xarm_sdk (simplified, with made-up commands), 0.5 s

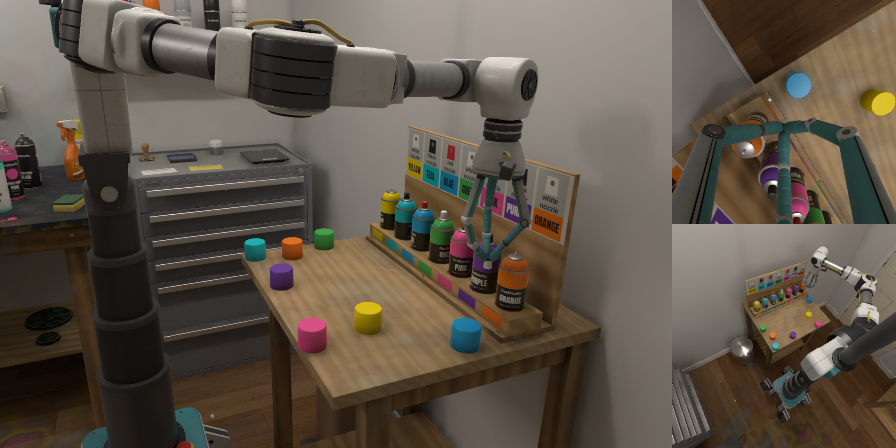R 604 -483 1009, -1 0 -100, -50 86 1, 1, tips 0 -8 198, 6 4 198, -6 4 198. Base. Camera 29 -1172 1364, 36 87 -33, 92 -38 1
arm.set_servo_cartesian([603.8, -483.2, 1008.5, 179.5, -0.3, -149.9])
arm.set_gripper_position(7)
arm.move_thumb(0.0, -8.0, 198.0)
arm.move_index(5.5, 3.6, 198.4)
arm.move_middle(-5.7, 3.6, 198.1)
base.move(0.0, 0.0, 0.0)

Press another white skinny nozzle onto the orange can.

arm.set_servo_cartesian([668.3, -478.3, 1030.2, 179.9, -0.1, -149.9])
arm.set_gripper_position(43)
arm.move_thumb(0.0, 4.3, 193.6)
arm.move_index(-11.9, -6.9, 189.9)
arm.move_middle(11.3, -6.5, 190.1)
base.move(0.0, -0.1, 0.0)
